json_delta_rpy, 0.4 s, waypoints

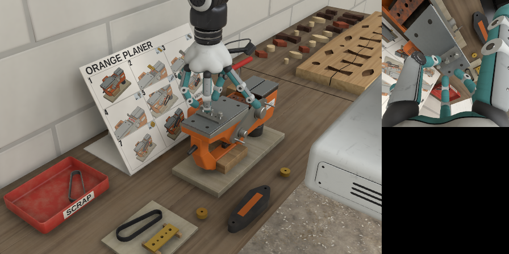R 508 -17 218, 0 -2 -100, 1 100 -2, 40, tips 0 -28 146, 111 -36 131, 17 23 146, -17 23 146, -113 -37 129. Base. Camera -1 673 698, 53 -65 -54, -78 -63 0

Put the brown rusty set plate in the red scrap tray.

{"arm": {"position": {"x": -0.4, "y": 0.4, "z": 54.9}, "rotation": {"roll": 0.2, "pitch": 0.3, "yaw": 0.0}, "grip": 0.26, "thumb": {"thumb_x": 0.0, "thumb_y": -0.8, "thumb_z": 0.1}, "index": {"index_x": 3.2, "index_y": -1.0, "index_z": -3.4}, "middle": {"middle_x": 0.1, "middle_y": 0.4, "middle_z": 0.4}, "ring": {"ring_x": -0.1, "ring_y": 0.4, "ring_z": 0.4}, "little": {"little_x": -0.1, "little_y": 0.1, "little_z": -0.1}}, "base": {"forward": 0.0, "left": 0.1, "turn_left": 0.0}}
